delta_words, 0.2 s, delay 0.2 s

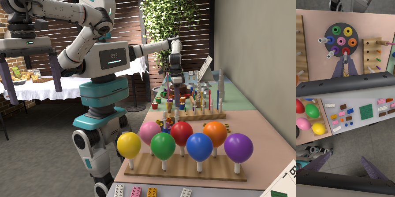R -352 140 611, 0 100 0, -56 0 -83, 128. L 138 386 1128, 0 100 0, -2 0 100, 15. Base. Camera 550, -2 29 96, 100 8 0

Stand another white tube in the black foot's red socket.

L down 18 tipaway 0 close 14 B500500500
